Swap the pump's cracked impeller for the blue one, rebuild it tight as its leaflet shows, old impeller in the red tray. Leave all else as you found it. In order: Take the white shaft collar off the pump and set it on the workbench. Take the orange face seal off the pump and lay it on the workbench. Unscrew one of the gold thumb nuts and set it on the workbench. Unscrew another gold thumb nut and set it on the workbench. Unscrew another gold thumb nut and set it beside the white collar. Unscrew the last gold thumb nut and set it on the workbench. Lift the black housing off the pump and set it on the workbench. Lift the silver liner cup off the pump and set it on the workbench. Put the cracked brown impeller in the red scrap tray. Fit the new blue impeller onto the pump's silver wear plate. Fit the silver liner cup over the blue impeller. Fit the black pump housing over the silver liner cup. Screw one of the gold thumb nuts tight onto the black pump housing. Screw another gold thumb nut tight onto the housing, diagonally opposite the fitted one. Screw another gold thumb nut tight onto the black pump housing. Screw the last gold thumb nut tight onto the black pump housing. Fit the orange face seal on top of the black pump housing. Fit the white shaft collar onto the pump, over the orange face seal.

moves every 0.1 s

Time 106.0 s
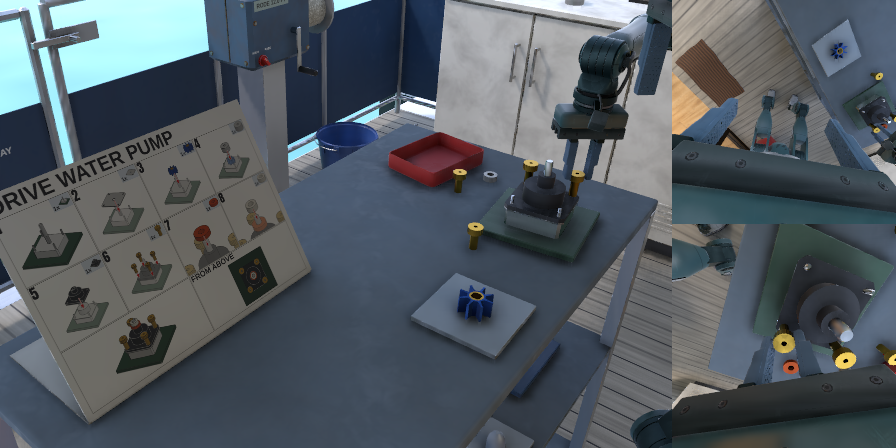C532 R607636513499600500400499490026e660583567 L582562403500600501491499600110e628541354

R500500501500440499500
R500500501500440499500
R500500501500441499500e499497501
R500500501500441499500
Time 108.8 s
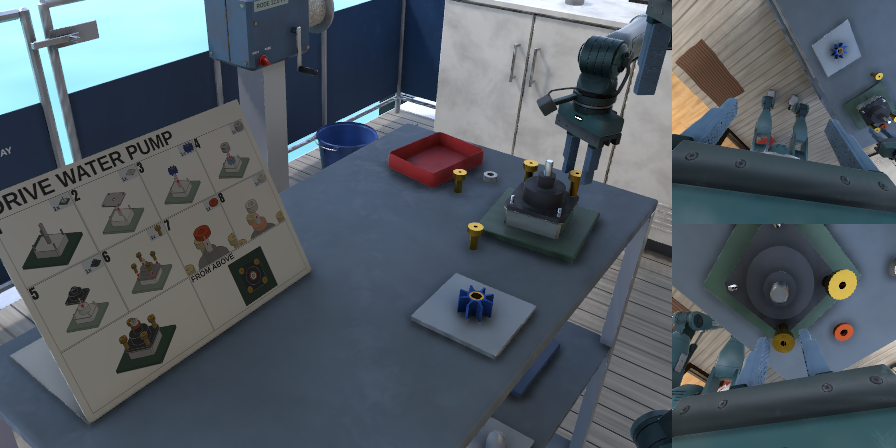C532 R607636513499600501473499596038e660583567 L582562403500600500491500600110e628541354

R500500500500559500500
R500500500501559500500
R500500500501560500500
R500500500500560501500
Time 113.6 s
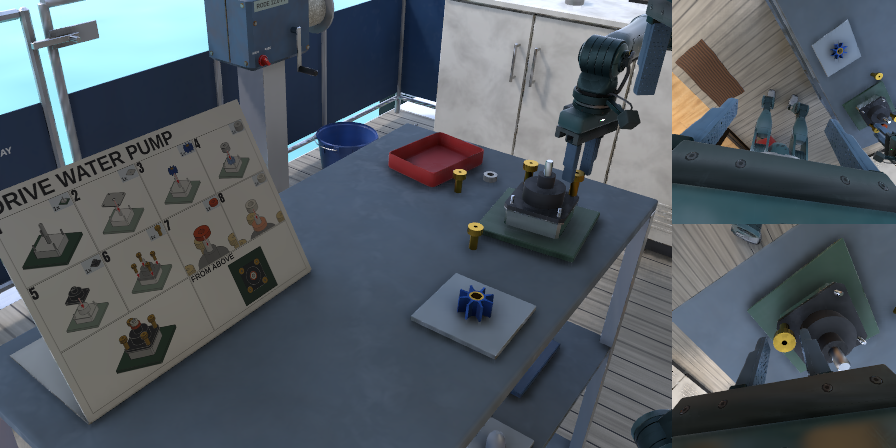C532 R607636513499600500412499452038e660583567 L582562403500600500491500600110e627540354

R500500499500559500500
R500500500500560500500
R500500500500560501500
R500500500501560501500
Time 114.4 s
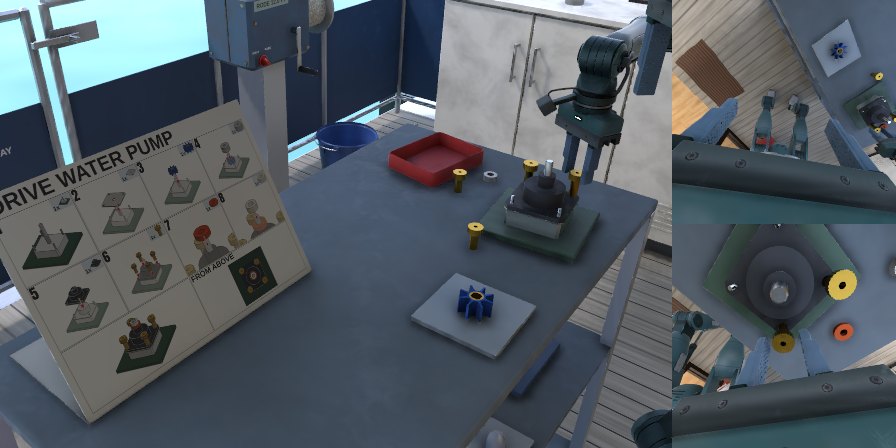C532 R607636513500600500473499596038e660583567 L582562403500600501491499600110e628540354

R500499500500559500500
R500500500500560500500
R500500500501560500500
R500500500501559500500
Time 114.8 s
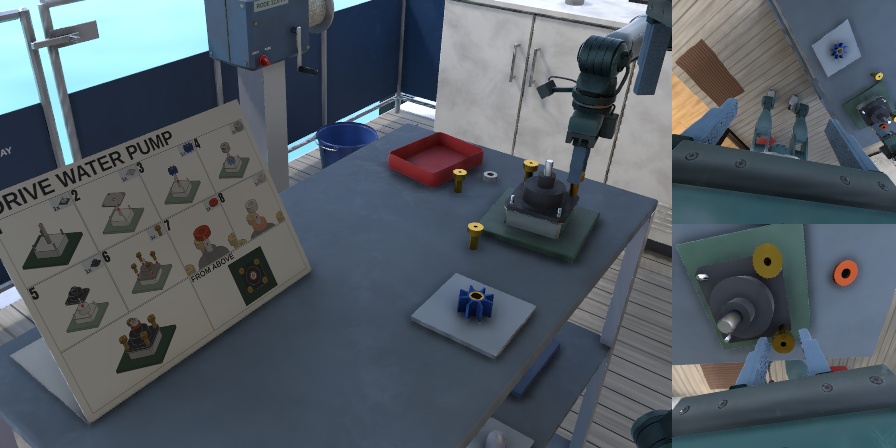C532 R607636513500600500558500581038e660583567 L582562403500600500491499600110e628540354

R500500500500559501500
R500500500500560501500
R500500500500560500500
R500500500500555500478
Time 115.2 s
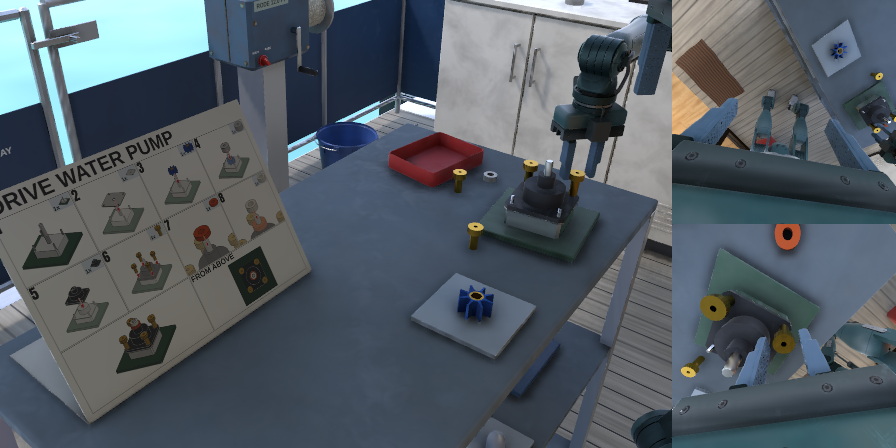C532 R607636513500600500600500506038e660584567 L582562403500600500491500600110e628540354

R500500500500535500500
R500500500500513500500
hold
R500500500500496500500
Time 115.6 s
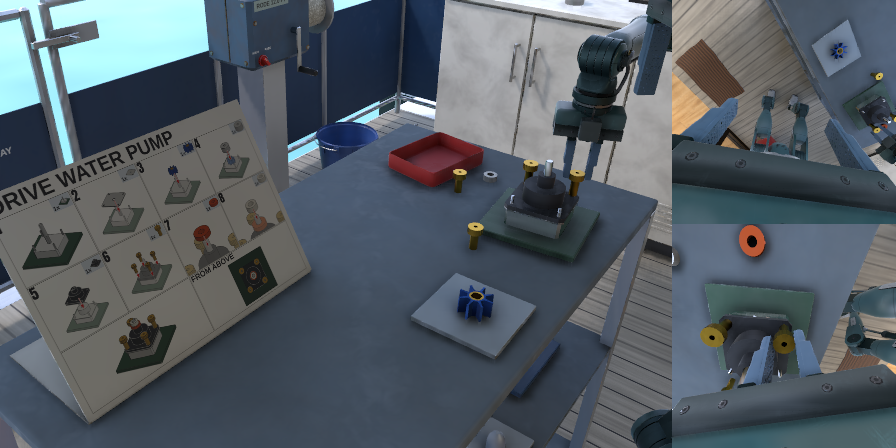C532 R607636513500600500597500474026e660584567 L582562403500600500491500600110e628540354

R500500500500476500500
R500500500500454500500
R500500500500444499500
R500500500500442499500
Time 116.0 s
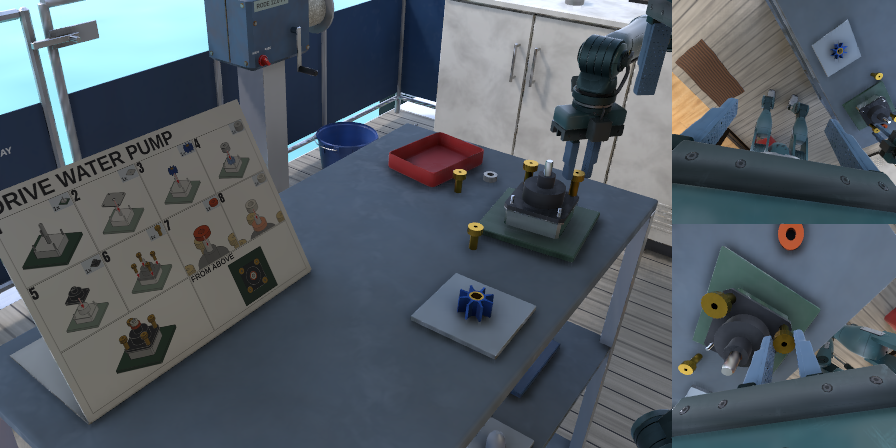C532 R607636513500600500595500531026e660584567 L582562403500600500491500600110e628540354

R500500500500442499500
R501500500500442499500e500497501
R501500500500442499500
R501500500500443499500
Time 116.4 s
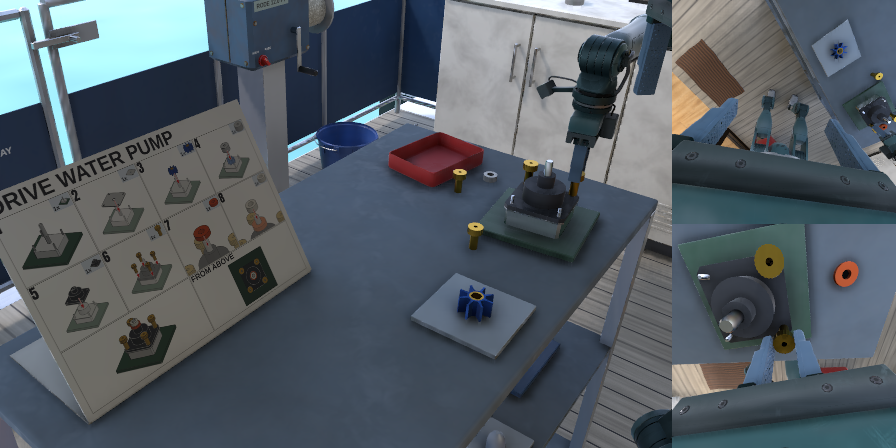C532 R607636513499600500538500592026e660583567 L582562403500600501491499600110e628540354

R501500500500442499500
R501500501500442499500
R501500501500442499500
R501500501500443499500
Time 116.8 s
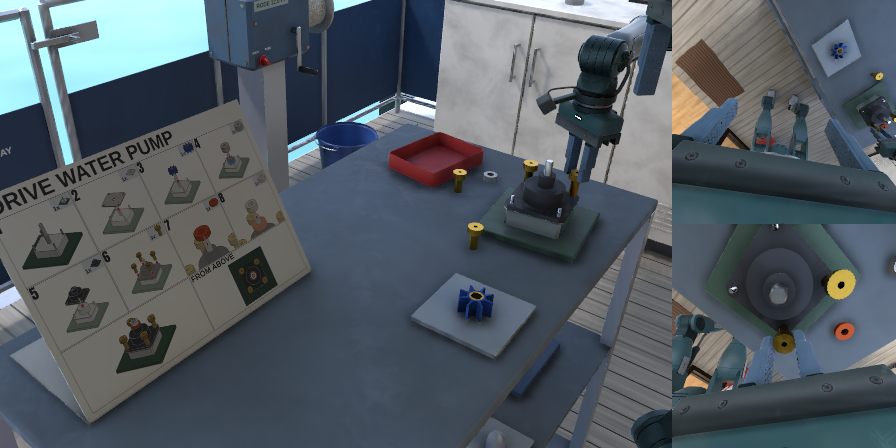C532 R607636513499600500454499589026e660583567 L582562403500600501491499600110e628540354

R501500501500442499500
R501500501500442499500
R501500501500442499500
R501500502500443499500
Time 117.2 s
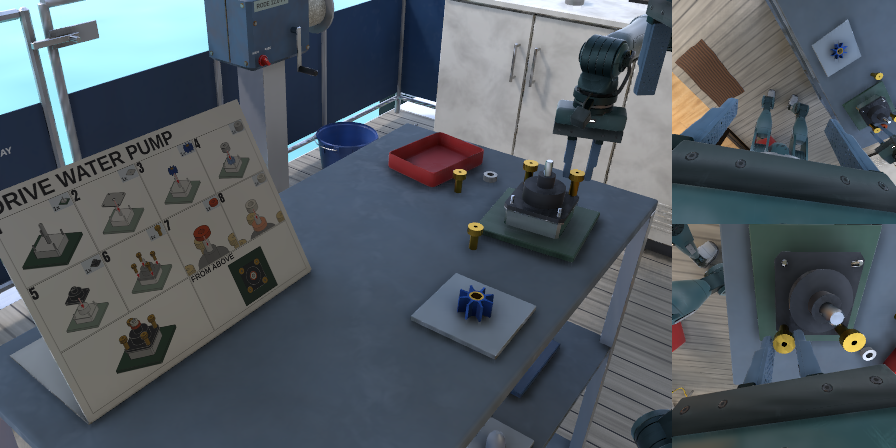C532 R607636513499600500403499523026e660583567 L582562403500600501491499600110e628540354

R500500502501442499500
R500500502501442499500
R500499502500443499500
R500499502500443499500
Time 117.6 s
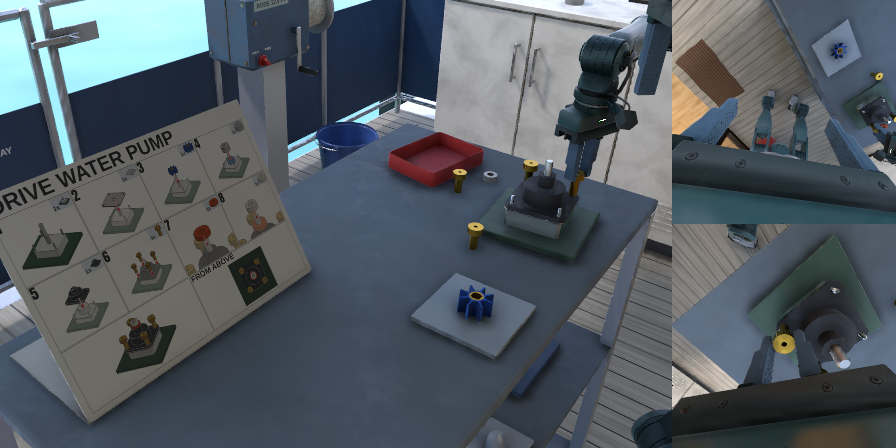C532 R607636513499600499420499441026e661584567 L582562403500600501491499600110e628540354

R500498501501442499500e498497501
R500498501501443500500
R499498501500442500500
R499498501500446500500
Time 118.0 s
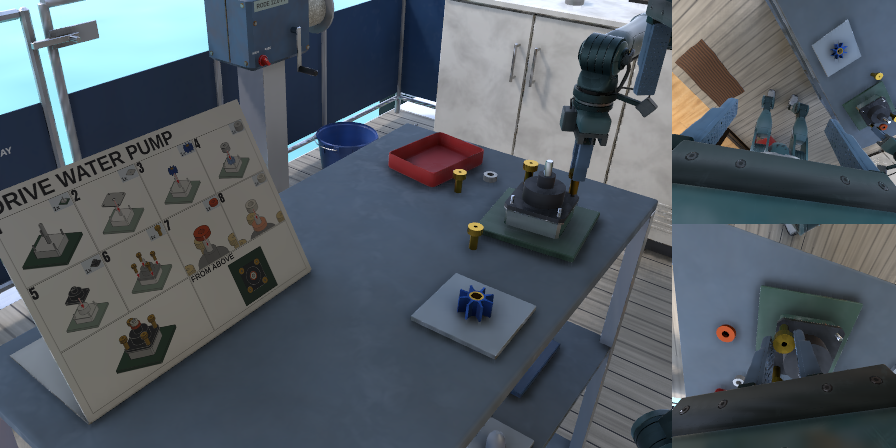C532 R607635513500600499494499400026e660583567 L582562403500600501491499600110e627540354

R500499500500467500500
R500499500500488500500
hold
hold
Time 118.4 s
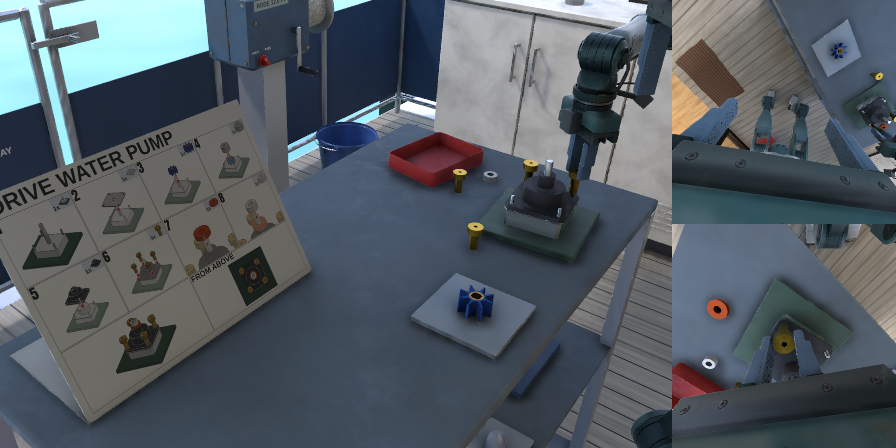C532 R607635513500600499523499403026e660583567 L582562403500600500491500600110e628540354

R499489502500508500500
R497480505500519501500
R493482515501534501500
R491490523501546500500
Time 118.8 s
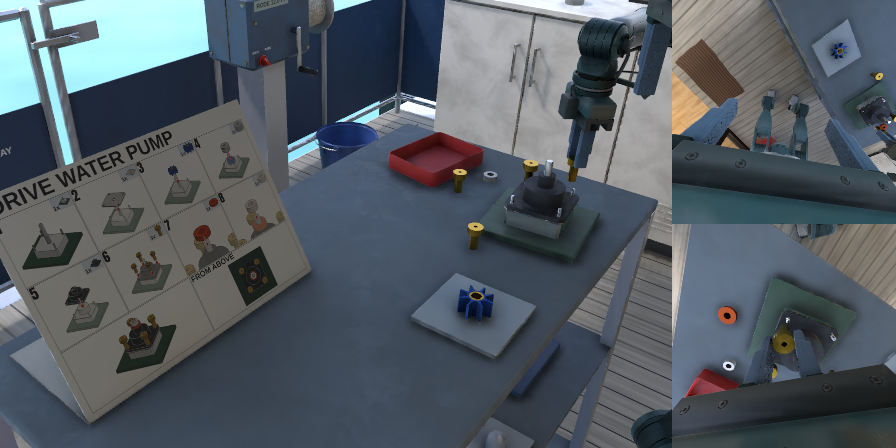C532 R606629516499600500495500400026e661582567 L582562403500600501491499600110e628540354

R489495527500551500500
R489499527500551500500
R489501527501552500500
R488502527501552501500
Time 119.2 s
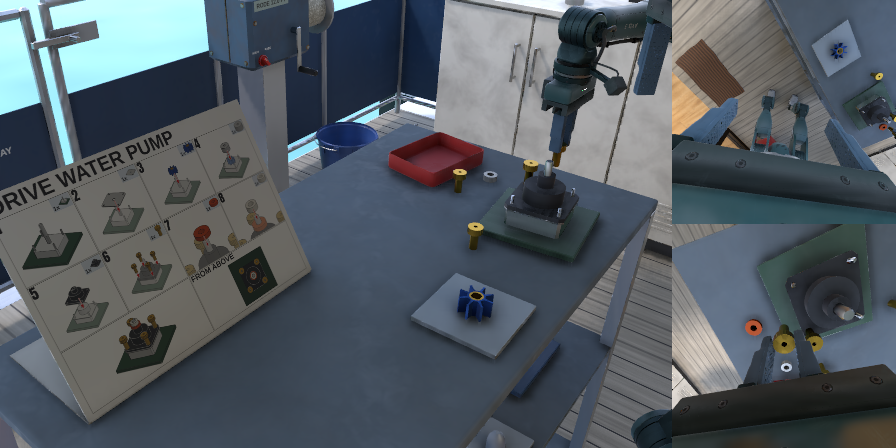C532 R601628528500600500426500432026e664580568 L582562403500600501491499600110e628540354

R488504527501552501500
R489507527500552501500
R490510525500552501500
R491513524501552500500
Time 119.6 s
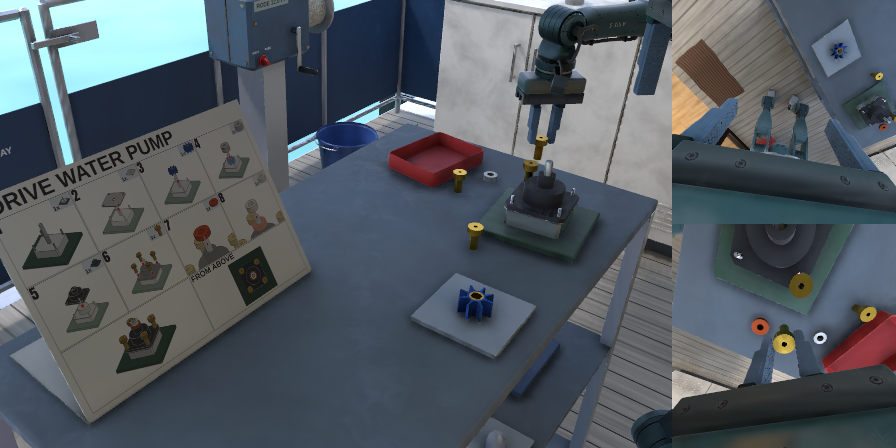C532 R596631539499600500400499504026e666580568 L582562403500600501491499600110e628540354

R491517521501552500500
R493521518501551501500
R495525513501552501500
R497526508500550501500
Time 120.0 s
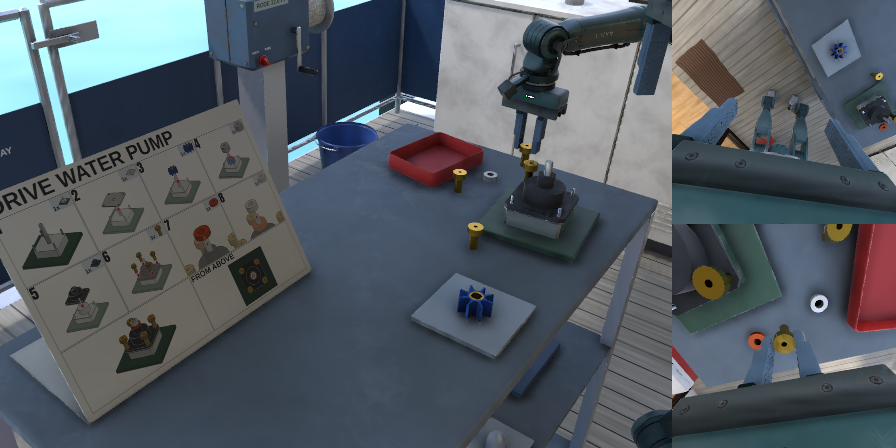C532 R593640547500600501433499574026e665581568 L582562403500600501491499600110e628540354

R498524504500537501500
R499518501500523500500
R500510500500511500500
hold
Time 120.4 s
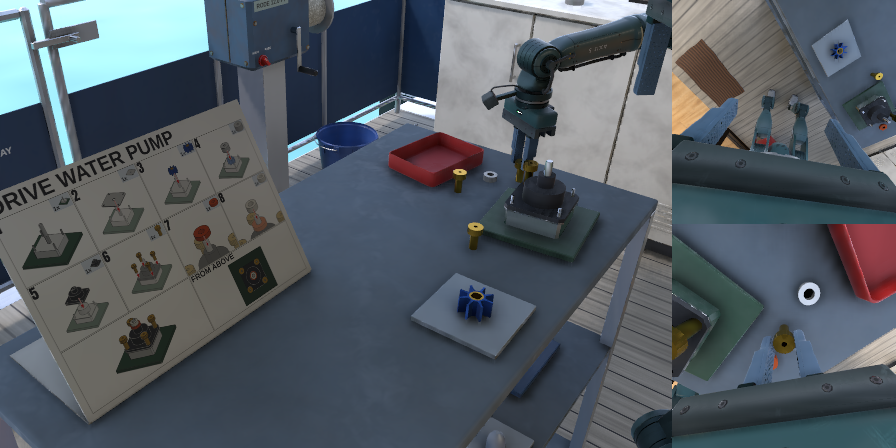C532 R592649548500600500466500594026e664583568 L582562403500600500491499600110e628540354

hold
R500499500500500500500
R500500500
hold
R500502499500500499500
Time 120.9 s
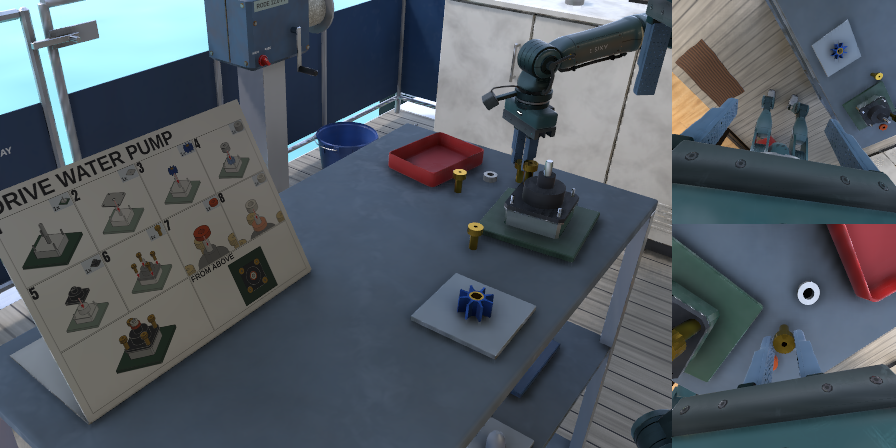C532 R592649548500600500467500594026e664583568 L582562403500600500491500600110e628540354

R500504499
R500505500
R500505500
R500505500
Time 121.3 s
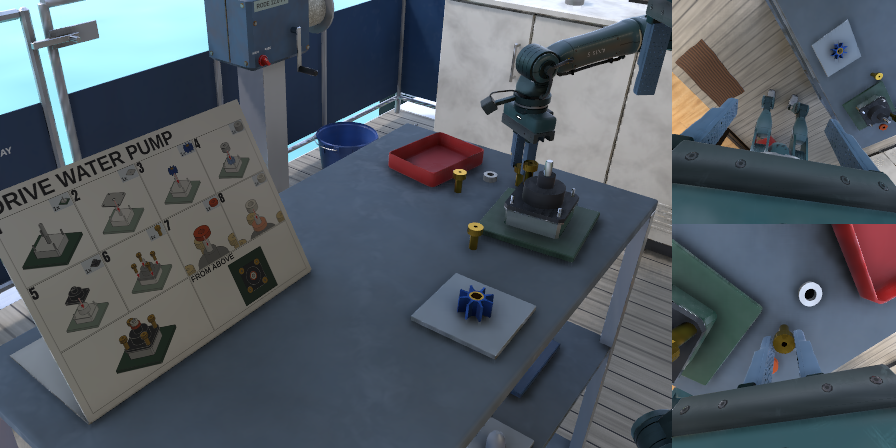C532 R592651548500600500467500594026e664583568 L582562403500600500491500600110e628540354

R500505500
R500500500
hold
hold
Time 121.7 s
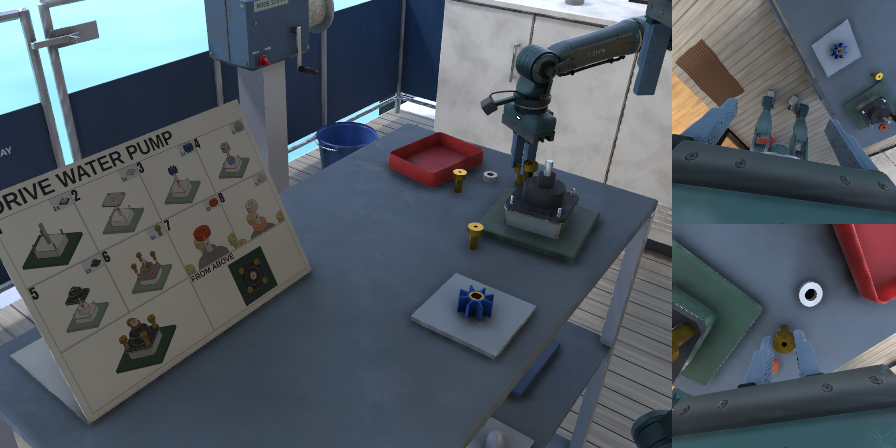C532 R592651548500600500467500594026e664584568 L582562403500600501491499600110e628540354

hold
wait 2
R500500500500500500512
hold
hold
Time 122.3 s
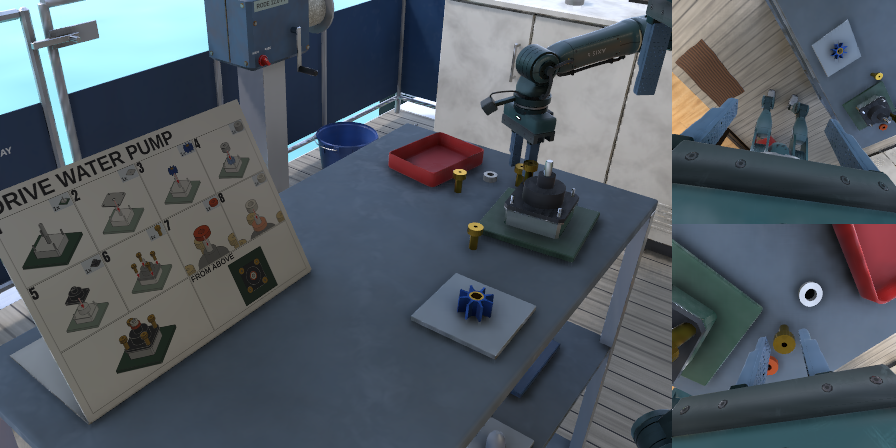C532 R592651548500600500467500594038e664584568 L582562403500600500491500600110e628540354

hold
hold
hold
R500487500500511500500
R499475499501524500500
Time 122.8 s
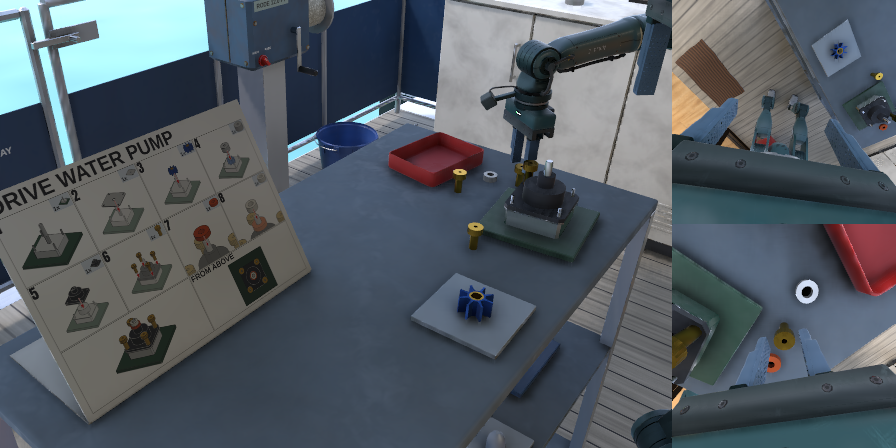C532 R592647548500600500478500598038e664583568 L582562403500600500491500600110e628540354

R499468498501538500500
R499467496500548500500
R499468492500553500500
R498470487501553500500
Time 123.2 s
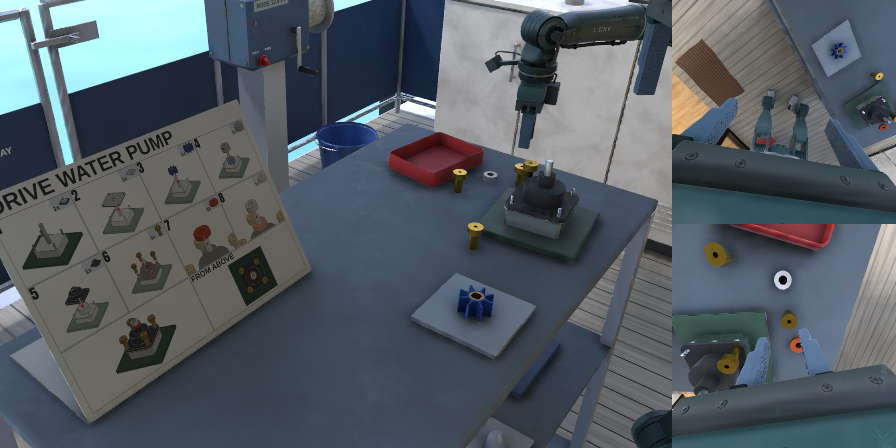C532 R592633546501600500547500588038e664582568 L582562403500600500491500600110e628540354

R498473480501553500500
R497477475500554501500
R496485471500554501500
R496493469500553500500
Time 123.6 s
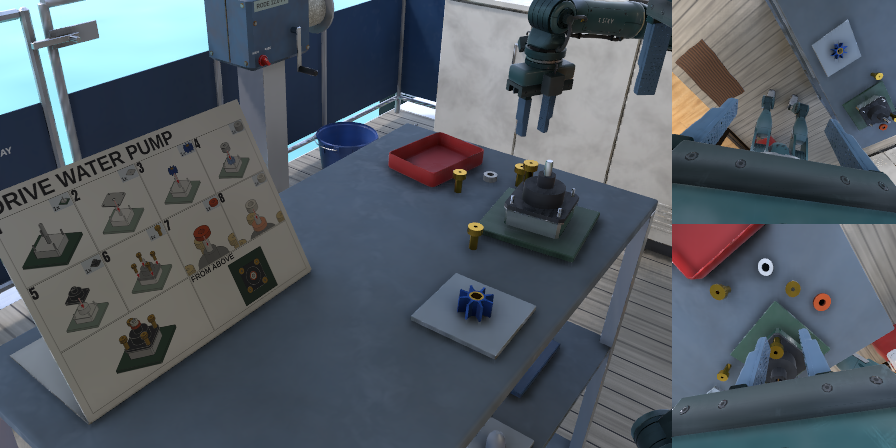C532 R591625534499600500596501528038e659583566 L582562403500600500491500600110e628540354

R496501468500554500500
R497508471500552500500e485506494
R498514483500542500500e491503496
R499516494500530500500
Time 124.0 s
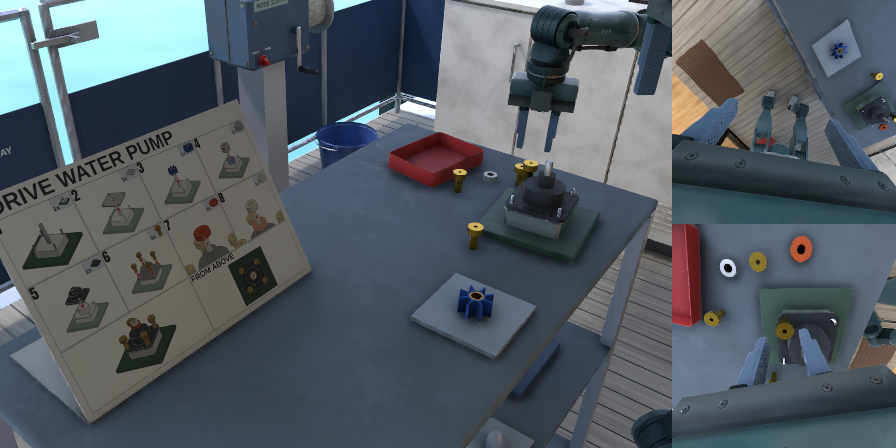C532 R589629525500600500592500461038e653586564 L582562403500600500491500600110e628540354

R500512499500516500500
hold
hold
hold
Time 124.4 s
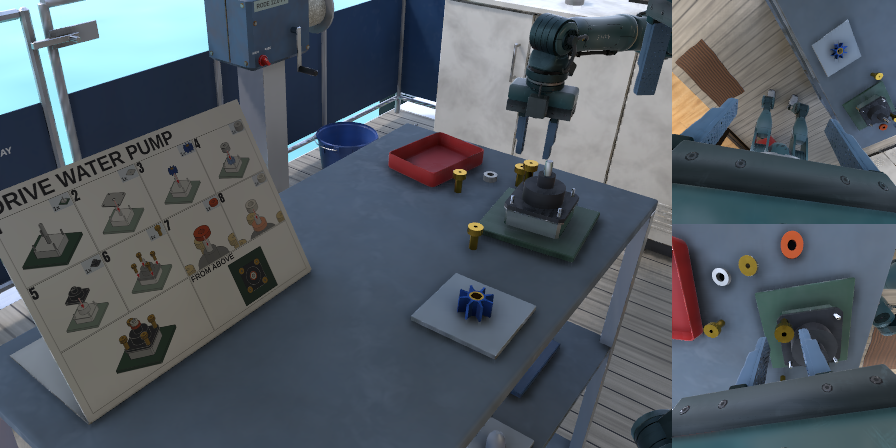C532 R589631524500600500588500453038e653587564 L582562403500600501491499600110e628540354

R500509500
R500517500
R501516500
R500510500
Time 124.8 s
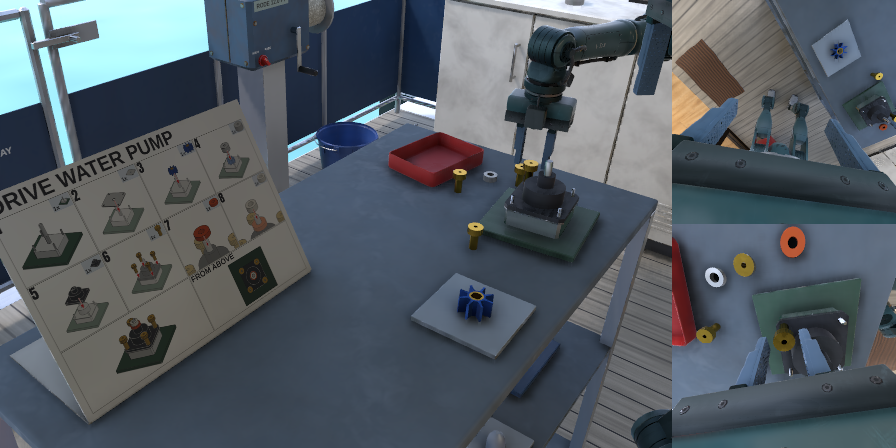C532 R589636524500600500588500453038e653588564 L582562403500600500491500600110e628540354

R500506500
R500502500
hold
R500499500500500500462
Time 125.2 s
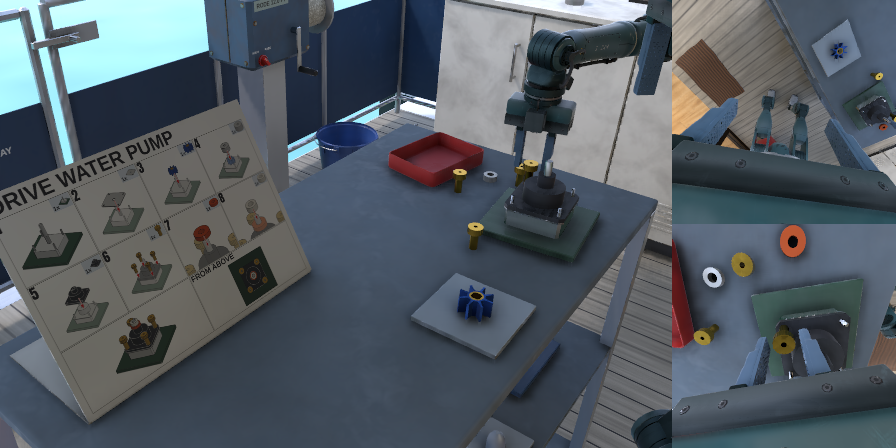C532 R589637524500600500588500453038e653588564 L582562403500600500491499600110e628540354

hold
hold
hold
hold
hold
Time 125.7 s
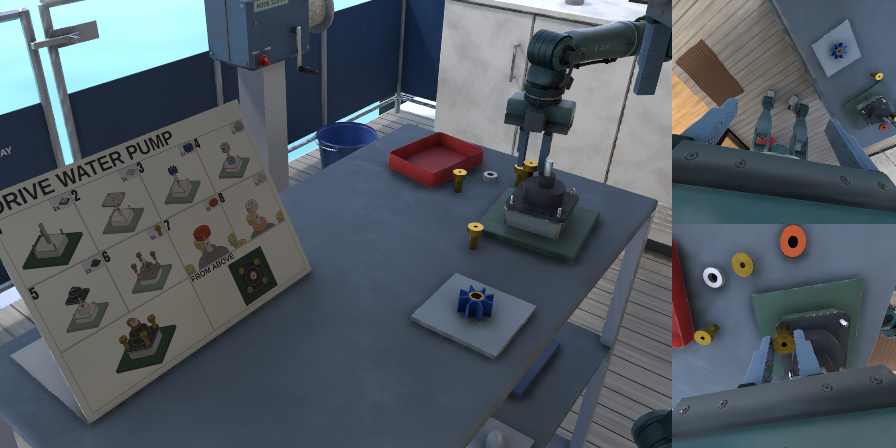C532 R589637524500600500588500453026e653588564 L582562403500600500491500600110e628540354

R500500499500475500500
R500500499500450500500
R500500499500441500500
R501500499500441500500
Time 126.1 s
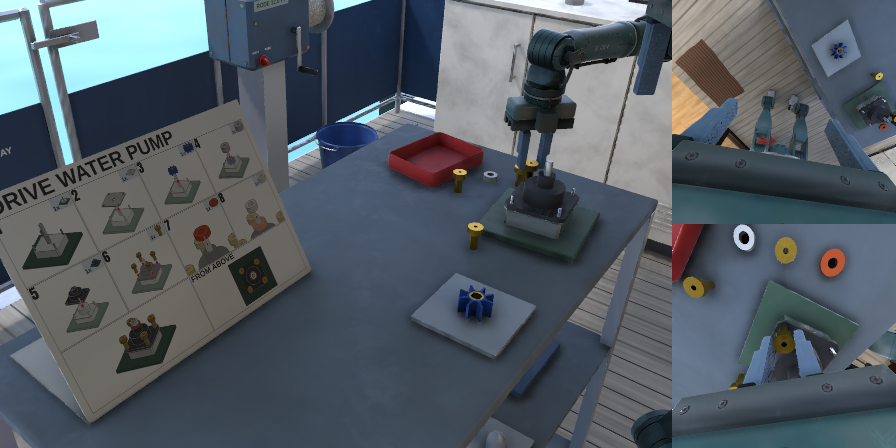C532 R589637525499600500598501520026e653588564 L582562403500600500491500600110e628540354

R501500499500441499500
R501500499500440499500
R501500499500440499500
R501500500500440499500
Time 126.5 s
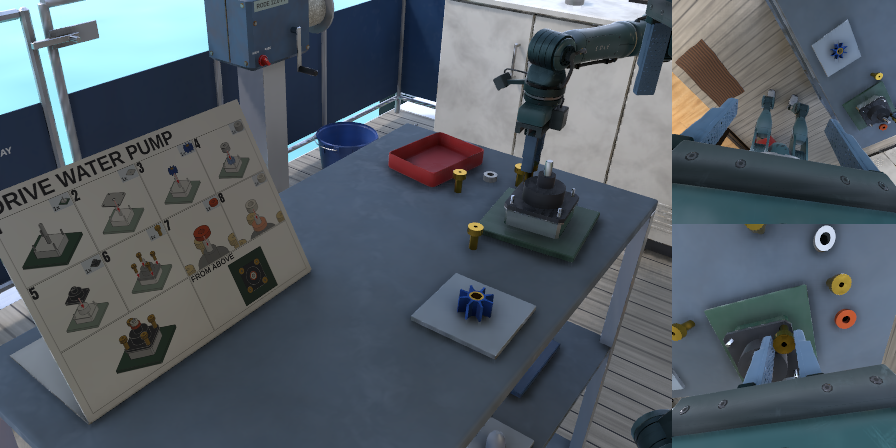C532 R589637524499600500546501589026e653588564 L582562403500600500491500600110e628540354

R501500500500440499500
R501500500500440499500
R501500500500441499500e499497500
R501500500500441499500
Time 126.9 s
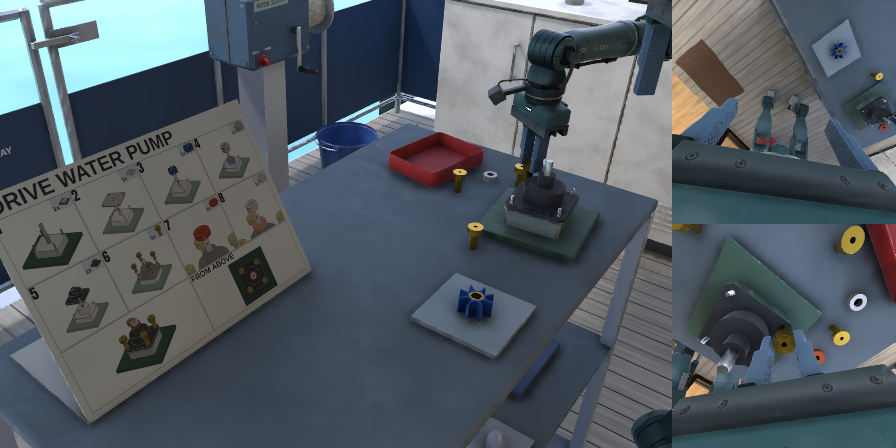C532 R589637524499600500459500591026e653588564 L582562403500600501491499600110e628540354

R501500500500440499500
R501500501500440499500
R501500501500441499500
R501500501500440499500
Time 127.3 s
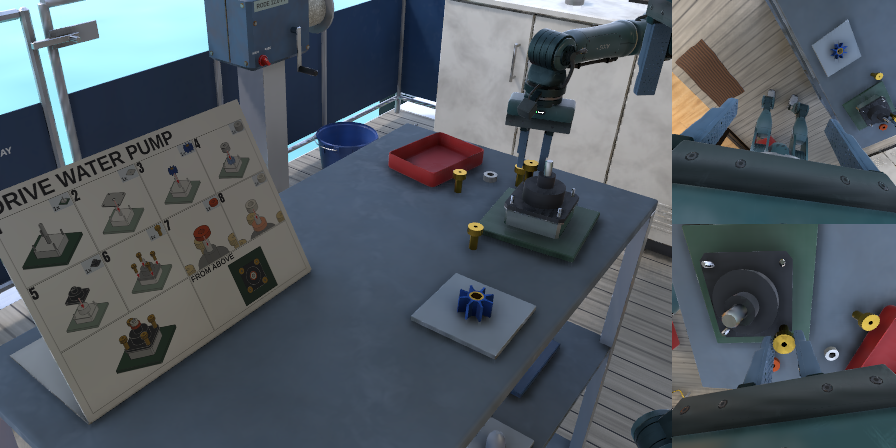C532 R589637524499600500403499525026e654587564 L582562403500600501491499600110e628540354

R501500501500440499500
R501500501501441499500
R501500501501440499500
R500500501500441499500
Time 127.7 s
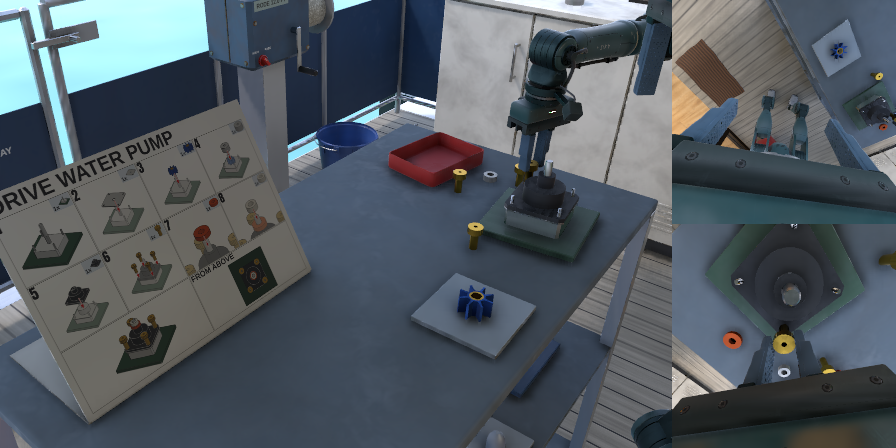C532 R589637524499600500420499440026e654587564 L582562403500600501491499600110e628540354

R500500501500440499500
R500500501501440499500
R500500501501440499500e500496501
R500500501501445499500
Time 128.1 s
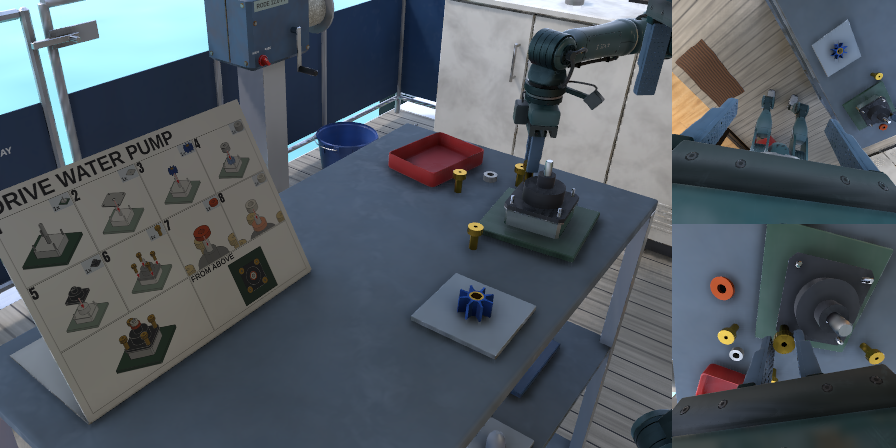C532 R589637524499600499496499400026e654587564 L582562403500600501491499600110e628540354

R500500500500465500500
hold
R500500500500498500500
hold
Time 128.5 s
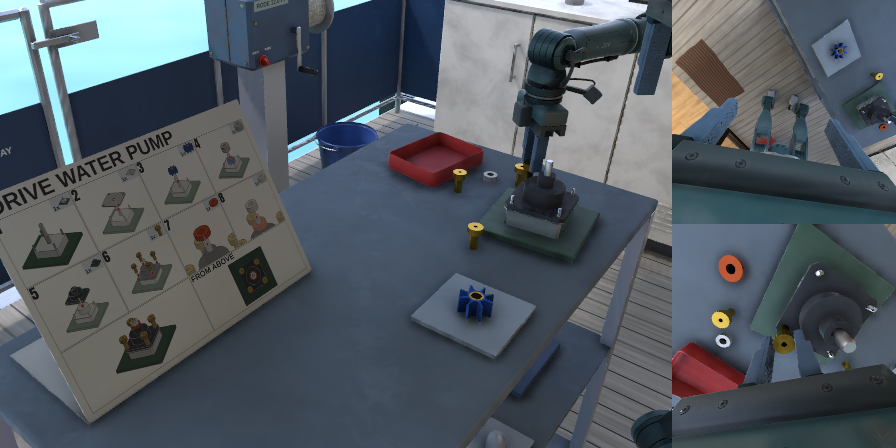C532 R589637524499600499516500401026e654586564 L582562403500600501491499600110e628540354

R500500500500504500512
R500500500501525500500
R500500500501547500500
R500500500500557500500
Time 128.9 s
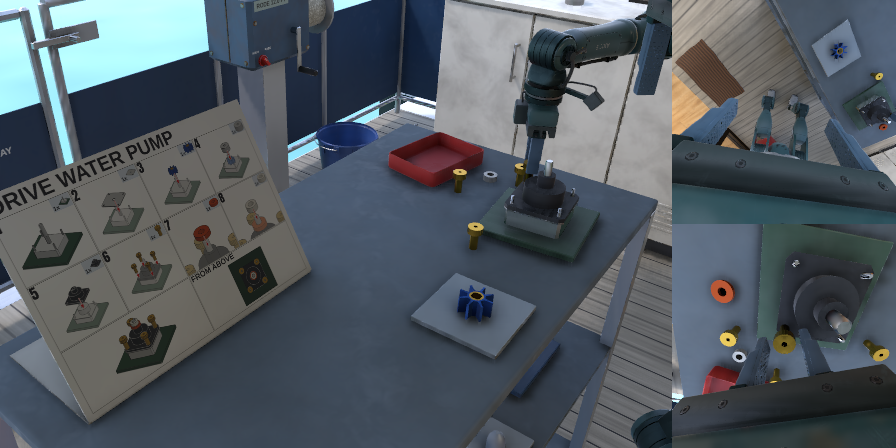C532 R589637524499600500470500405038e653587564 L582562403500600500491500600110e628540354

R500500500500560501500
R500500500500560501500
R500500500500560500500
R500500500500559500500
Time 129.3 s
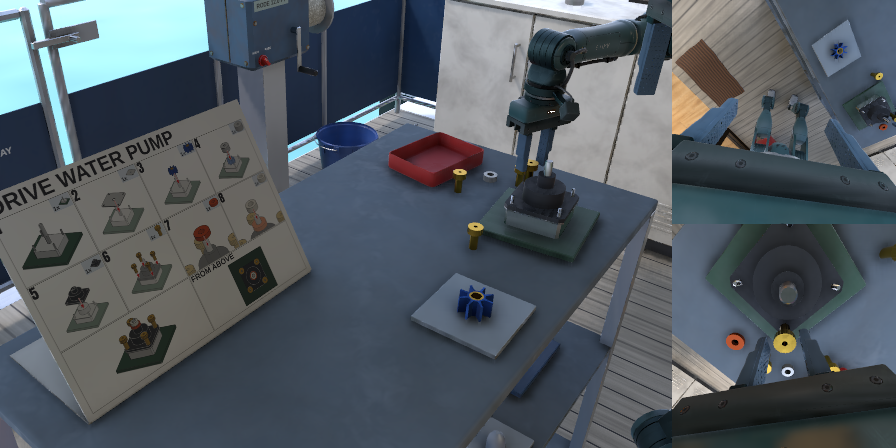C532 R589637524500600500407500464038e653587564 L582562403500600500491500600110e628540354

R500500500500559500500
R500500500500559501500
R500501500500560501500
R500500500500560500500
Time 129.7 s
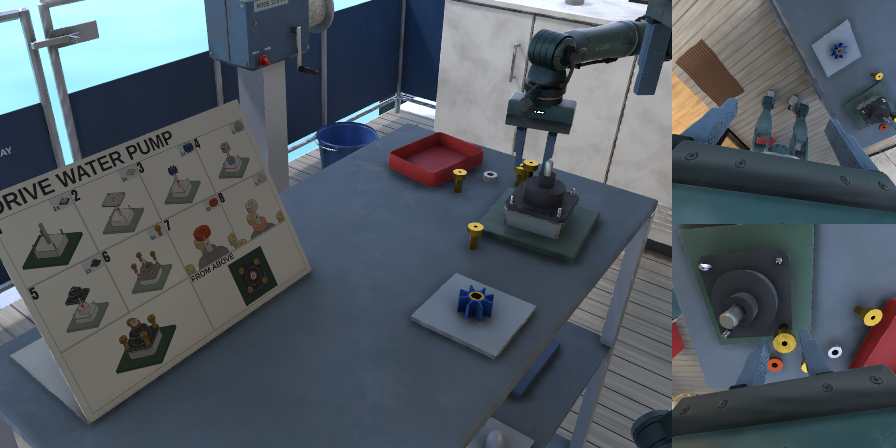C532 R590637524499600500414500550038e654588564 L582562403500600500491499600110e628540354

R500500500500560500500e498498499
R500500500501560500500
R500500500501559500500
R500500500500560500500
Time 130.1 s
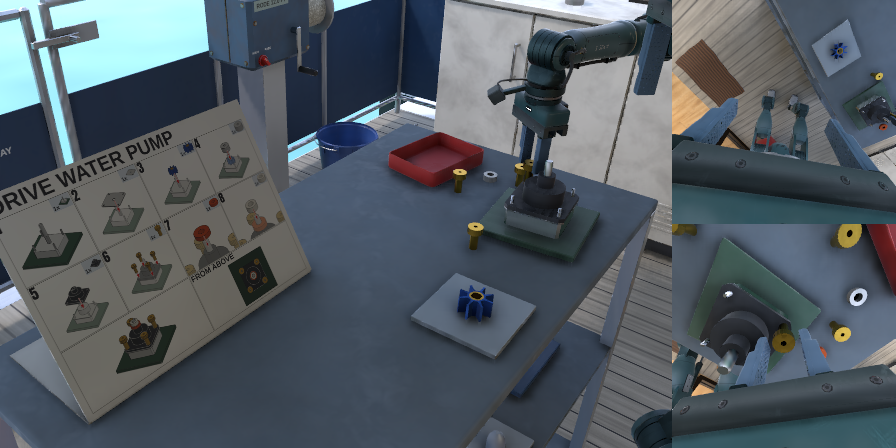C532 R589637524500600500485500599038e653588564 L582562403500600500491500600110e628540354

R500500500500560501500
R500500500501560501500
R500501500501560500500
R500500500500560500500
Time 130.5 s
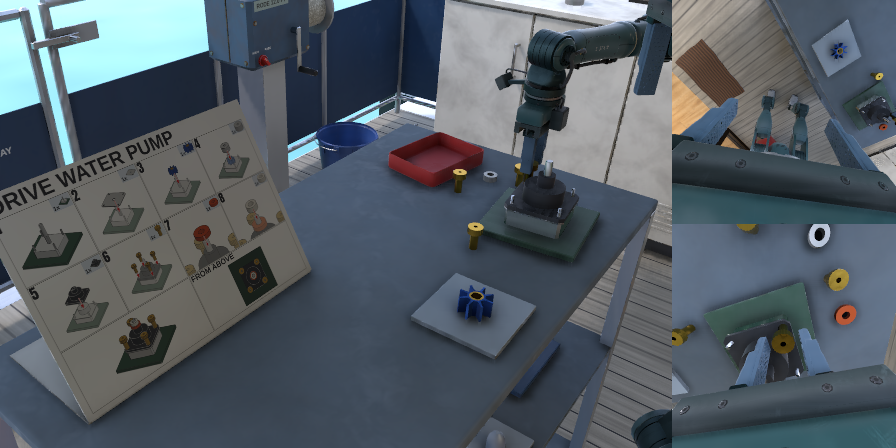C532 R589637524500600500568500573038e653588564 L582562403500600501491499600110e628540354

R500500500500559500500
R500500500500559500500e499497500
R500501500500560500500
R500500500501560501500
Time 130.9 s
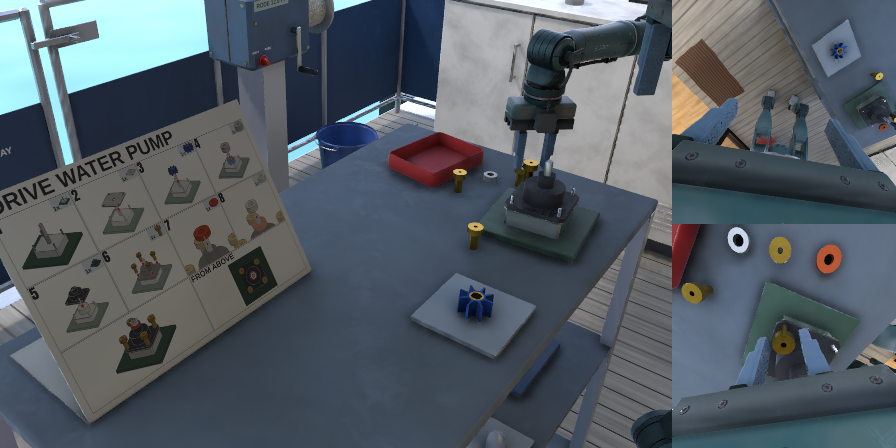C532 R589637524500600499600500492038e653588564 L582562403500600501491499600110e628540354

R500500499501555501478
R500500500500534500500
R500500500499512500500
R501500500500502500500
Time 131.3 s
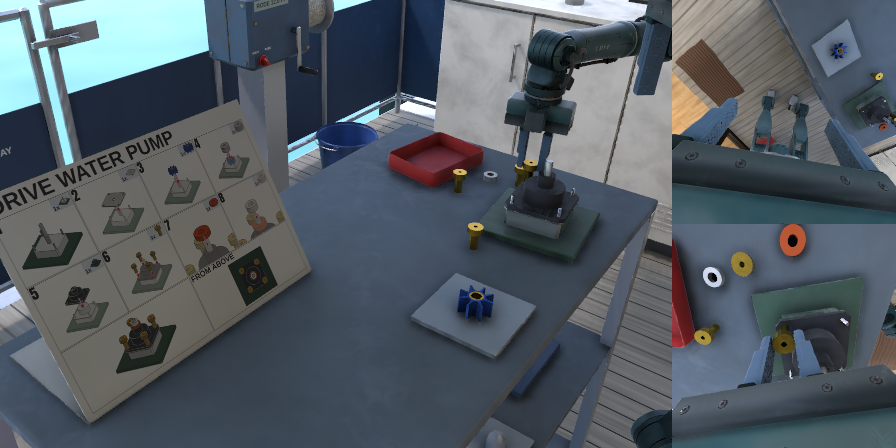C532 R589637524499600500588501452026e654588564 L582562403500600501491499600110e628540354

R500500500500496500500
R500500500500475499500
R501500500500453499500
R501500500500442499500
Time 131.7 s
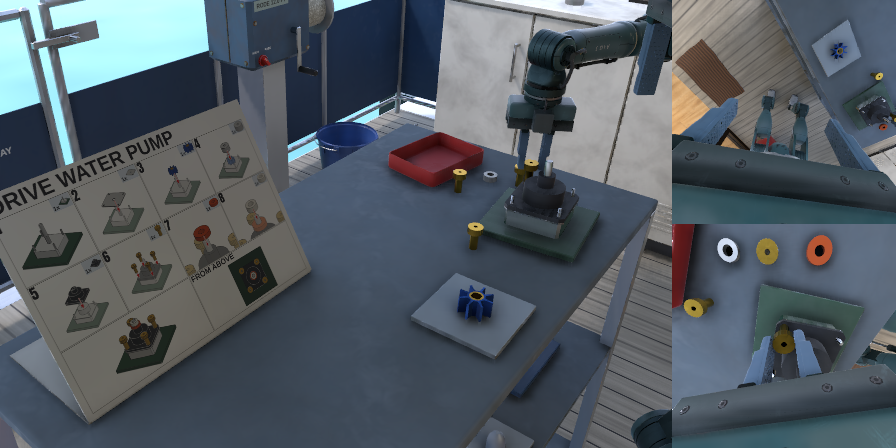C532 R589637524499600500600501497026e653588564 L582562403500600500491500600110e628540354

R501500500500441499500
R501500500500440499500
R501500500500440499500
R501500500500440499500
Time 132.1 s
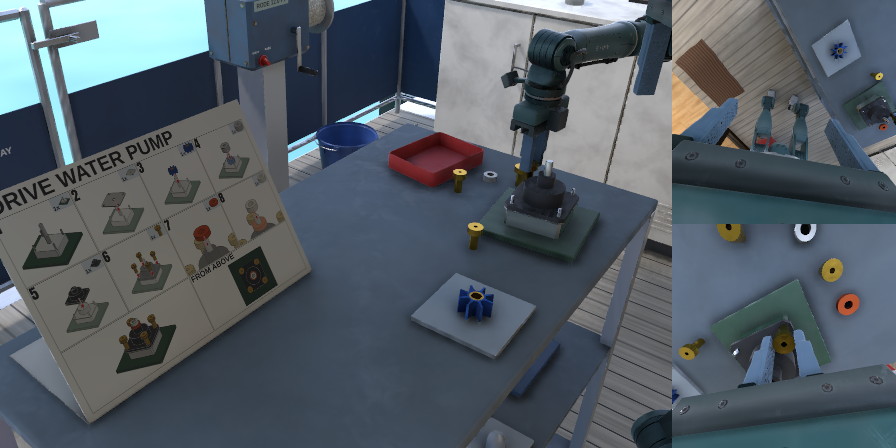C532 R589637524499600500565501576026e654588564 L582562403500600500491500600110e628540354

R501500500500440499500
R501500500500440499500
R501500500500441499500e499497500
R501500500501440499500
